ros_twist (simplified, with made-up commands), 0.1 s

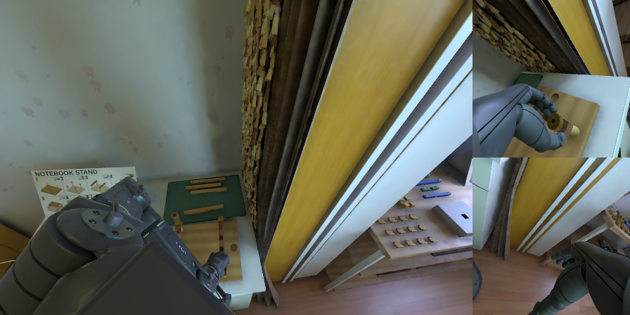R 222 -260 735, -9 -3 -100, 95 29 -10, 81, tips 13 -10 103, 18 89 104, 3 90 105, -11 90 102, -24 88 86. L 248 200 840, 0 0 -100, -97 -23 0, 32, tips 13 -17 104, 19 -62 106, 6 -62 105, -8 -33 55, -18 -33 50. Base. Head 35 45. Camera 117 47 1597, 58 41 -70, 58 -81 0

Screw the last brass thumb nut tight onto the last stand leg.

right_twist: {linear: {x: 0.000, y: 0.000, z: 0.000}, angular: {x: 0.00, y: 0.00, z: 0.00}}
right_gripper: {position: 0.081}
right_thumb: {thumb_x: 0.000, thumb_y: 0.000, thumb_z: 0.000}
right_index: {index_x: 0.000, index_y: 0.000, index_z: 0.000}
right_middle: {middle_x: 0.000, middle_y: 0.000, middle_z: 0.000}
right_ring: {ring_x: 0.000, ring_y: 0.000, ring_z: 0.000}
right_little: {little_x: 0.000, little_y: 0.000, little_z: 0.000}
left_twist: {linear: {x: 0.000, y: 0.000, z: 0.000}, angular: {x: 0.00, y: 0.00, z: 0.00}}
left_gripper: {position: 0.033}
left_thumb: {thumb_x: 0.000, thumb_y: 0.000, thumb_z: 0.000}
left_index: {index_x: 0.000, index_y: 0.000, index_z: 0.000}
left_middle: {middle_x: 0.000, middle_y: 0.000, middle_z: 0.000}
left_ring: {ring_x: 0.000, ring_y: 0.000, ring_z: 0.000}
left_little: {little_x: 0.000, little_y: 0.000, little_z: 0.000}
cmd_vel: {linear: {x: 0.000, y: 0.000}, angular: {z: 0.00}}
head: {pan: 0.00, tilt: 0.00}
